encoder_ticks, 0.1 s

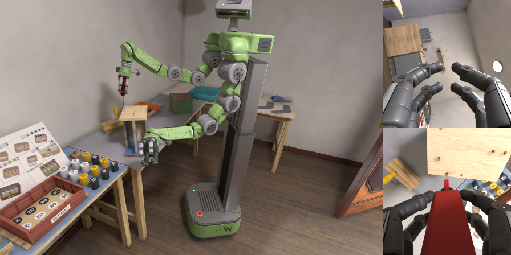R joints -9 38 53 33 122 143 34, 675 -110 1226, 24 1 -97, -14 99 -2, 34, tips 18 -25 145, 18 25 145, -18 26 146, -18 -24 145. L joints 16 -2 34 63 56 81 55, 501 562 1172, 8 97 21, 17 -22 96, 11, tips 18 14 147, 18 -14 146, -18 -14 147, -18 14 146. Torso joints 833. Base. Camera 459 1170 1620, -17 -87 -47, -98 16 5
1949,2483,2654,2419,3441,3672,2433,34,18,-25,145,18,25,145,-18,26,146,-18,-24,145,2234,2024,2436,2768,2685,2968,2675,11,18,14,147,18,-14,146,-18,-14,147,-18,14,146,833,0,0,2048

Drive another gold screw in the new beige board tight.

1951,2481,2623,2425,3459,3654,2450,20,18,14,124,18,-27,111,-18,-28,111,-18,27,111,2233,2030,2435,2764,2684,2970,2673,12,18,14,146,18,-14,146,-18,-14,146,-18,14,147,831,0,0,2048
